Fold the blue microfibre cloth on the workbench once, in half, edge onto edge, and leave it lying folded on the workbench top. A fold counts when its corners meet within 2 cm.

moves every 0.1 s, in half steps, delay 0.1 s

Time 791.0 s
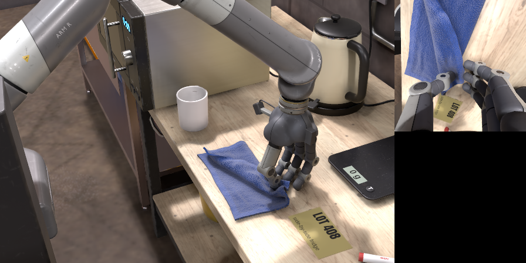C534 R539696490491599493578511562014t500478675i530515678m500515678r470515678e463572489

R498500498t500504500
Rt500504500
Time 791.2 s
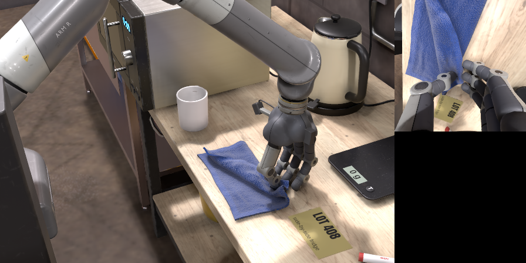C534 R538696489491599493578511562010t500480676i530513678m500513678r470513678e463571489

Rt500504500
Rt500504500
Rt500503499i500498499m500498499r500498499
Rt500509496i500494498m500494498r500494498
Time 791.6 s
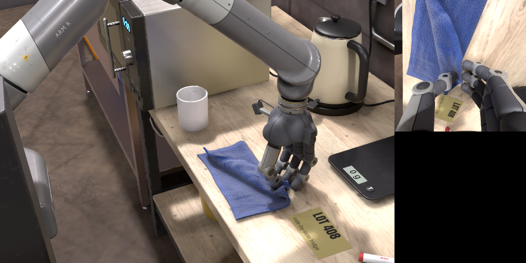C534 R538696489492599493578511562007t500483676i530513678m500513678r470513678e463571489

Rt500512494i500492497m500492497r500492497
Rt500510496i500495498m500494498r500495498
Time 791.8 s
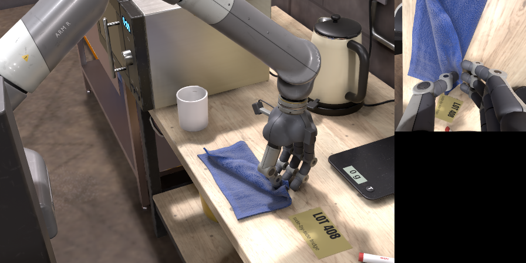C534 R538696489492599493578511562003t500486674i530508676m500512677r470508676e463571489

Rt500507498r500498500
Rt500506498m500495498r500501500
Ri500500501r500501501
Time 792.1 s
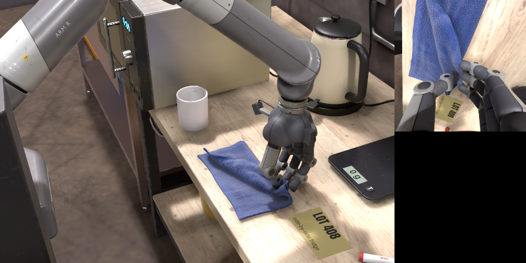C534 R538696489492599493578511562003t500486674i530507676m500512678r470508677e463571489

Rt500504499i500501501m500495499
Rr500501501
Rt500503499
R500498500502500498500
R496486498504498494500t500502500i500501501m500496499
